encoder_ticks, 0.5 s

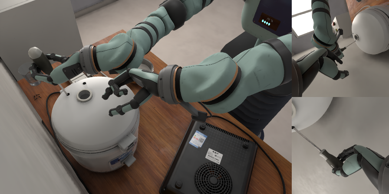R joints 85 19 -28 41 -2 -80 -2, 773 -262 398, 27 -96 -11, 95 29 -13, 23, tips 12 19 105, 19 55 105, 5 55 105. L joints 127 24 -136 48 36 36 19, 724 -44 427, 85 -25 -47, 28 96 0, 15, tips 13 -20 104, 13 -59 105, 5 -37 62. Torso joints 242. Camera 833 185 778, -39 -45 -80, -76 65 1
3017,2259,1726,2509,2027,1136,2026,23,12,19,105,19,55,105,5,55,105,3493,2323,497,2592,2454,2463,2260,15,13,-20,104,13,-59,105,5,-37,62,242

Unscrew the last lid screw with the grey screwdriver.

3016,2255,1723,2498,2022,1141,2033,8,15,37,100,19,45,103,4,49,103,3492,2321,496,2587,2453,2466,2261,15,13,-20,104,12,-59,105,5,-37,63,242
